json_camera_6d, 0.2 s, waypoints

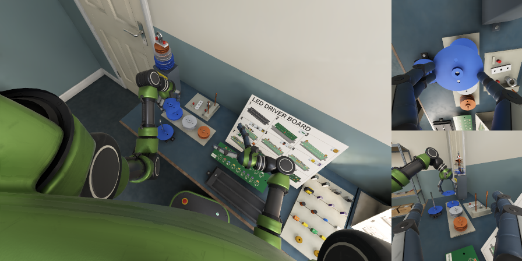R 140 26 693, -62 -69 36, 78 -55 29, 126, tips 0 -75 146, 12 74 147, -12 74 147. L -137 -144 877, 0 45 89, 78 -56 28, 78, tips 0 48 145, 12 -48 146, -12 -47 146. Camera 848, 0 -46 -89
{"right": {"position": [0.140, 0.026, 0.693], "rotation": [0.000, -0.459, -0.888, 0.782, -0.554, 0.286], "gripper": 0.126, "thumb": [0.000, -0.075, 0.146], "index": [0.012, 0.074, 0.147], "middle": [-0.012, 0.074, 0.147]}, "left": {"position": [-0.137, -0.144, 0.877], "rotation": [-0.628, -0.693, 0.354, 0.778, -0.560, 0.284], "gripper": 0.078, "thumb": [0.000, 0.048, 0.145], "index": [0.012, -0.048, 0.146], "middle": [-0.012, -0.047, 0.146]}}

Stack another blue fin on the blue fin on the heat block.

{"right": {"position": [0.139, 0.026, 0.693], "rotation": [0.000, -0.459, -0.888, 0.782, -0.554, 0.286], "gripper": 0.126, "thumb": [0.000, -0.075, 0.146], "index": [0.012, 0.074, 0.147], "middle": [-0.012, 0.074, 0.147]}, "left": {"position": [-0.155, -0.123, 0.812], "rotation": [-0.634, -0.690, 0.349, 0.774, -0.562, 0.294], "gripper": 0.063, "thumb": [0.000, 0.039, 0.145], "index": [0.012, -0.040, 0.146], "middle": [-0.012, -0.041, 0.146]}}
